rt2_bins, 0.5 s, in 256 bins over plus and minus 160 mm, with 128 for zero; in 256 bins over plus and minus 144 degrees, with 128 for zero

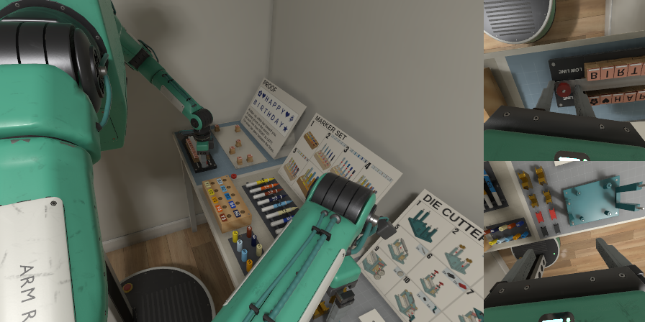R 405 -424 267, 0 0 -100, 0 -100 0, 110. L 364 332 30, -2 -1 -100, 26 97 -1, 35. Base. Camera 187 -626 740, 28 76 -59, 94 -34 1

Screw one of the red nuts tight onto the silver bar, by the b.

0 128 128 128 128 128 128 0 128 128 128 128 128 149 255 128 128 128
